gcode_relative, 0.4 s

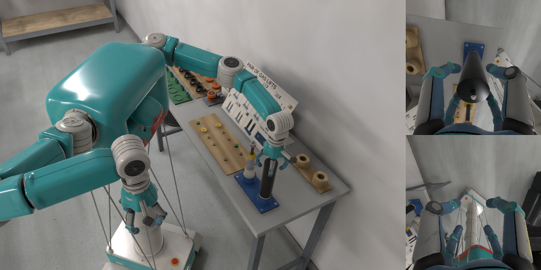R 308 -402 437, 0 0 -100, -100 8 0, 62, tips 0 -38 123, 38 0 123, 0 38 123, -38 0 123. L 571 67 218, 0 0 -100, 12 -99 0, 63, tips 0 38 124, 37 0 123, 0 -38 124, -39 0 123. Base. Camera 592 -782 1120, -24 70 -67, 95 31 -1

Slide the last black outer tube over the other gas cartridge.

T1 G91 G1 X0.0 Y0.0 Z0.0 A0.0 B0.0 C0.0 S62.2
T2 G91 G1 X-0.1 Y0.3 Z23.5 A0.0 B0.0 C0.0 S65.5
T2 M100 (index) 0.9 0.0 0.0
